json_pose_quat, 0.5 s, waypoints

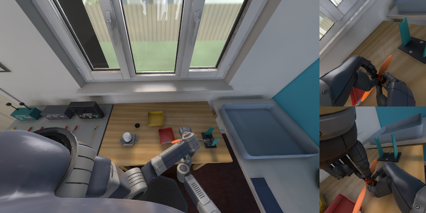R 434 -75 41, 72 45 -53, 53 -85 0, 4, tips 15 33 124, 16 59 125, 7 45 63, -10 43 56, -22 42 51. L 438 -70 85, 0 0 -100, -99 -13 0, 14, tips 16 -32 124, 24 -60 125, 6 -61 125, -10 -40 59, -21 -40 54. Base. Camera 106 20 786, 61 17 -78, 27 -96 0
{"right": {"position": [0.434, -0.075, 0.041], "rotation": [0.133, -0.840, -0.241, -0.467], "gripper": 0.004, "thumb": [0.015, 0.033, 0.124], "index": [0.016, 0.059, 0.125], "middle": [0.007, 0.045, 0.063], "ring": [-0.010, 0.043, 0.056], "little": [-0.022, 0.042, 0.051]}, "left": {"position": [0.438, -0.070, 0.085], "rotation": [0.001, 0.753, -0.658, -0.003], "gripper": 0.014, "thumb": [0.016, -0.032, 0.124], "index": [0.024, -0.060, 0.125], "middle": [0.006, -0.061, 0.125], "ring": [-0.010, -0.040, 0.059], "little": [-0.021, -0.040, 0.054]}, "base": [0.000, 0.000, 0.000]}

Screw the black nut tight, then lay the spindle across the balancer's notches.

{"right": {"position": [0.434, -0.074, 0.041], "rotation": [0.133, -0.840, -0.241, -0.468], "gripper": 0.000, "thumb": [0.018, 0.065, 0.110], "index": [0.023, 0.026, 0.107], "ring": [-0.011, 0.043, 0.055]}, "left": {"position": [0.439, -0.070, 0.086], "rotation": [0.002, 0.358, -0.934, 0.000], "gripper": 0.000, "thumb": [0.016, -0.049, 0.119], "index": [0.022, -0.053, 0.123], "middle": [0.006, -0.053, 0.122], "ring": [-0.010, -0.042, 0.057], "little": [-0.021, -0.041, 0.052]}}
